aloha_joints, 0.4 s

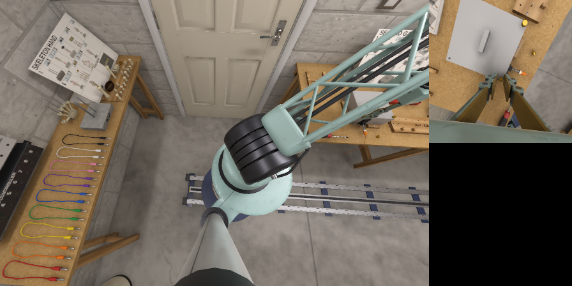R joints 111 48 105 0 27 -167, -240 -715 920, 0 0 -100, -83 55 0, 20. Torso joints 224. Base. Head -45 69. Camera 20 171 1627, 26 -26 -93, -71 -71 0
[1.932, 0.833, 1.838, 0.002, 0.469, -2.919, 0.12, 0.224, 0.000, 0.000, 0.000, -0.787, 1.199]

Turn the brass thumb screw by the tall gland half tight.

[1.932, 0.833, 1.839, 0.003, 0.468, -2.972, 0.00, 0.224, 0.000, 0.000, 0.000, -0.787, 1.199]
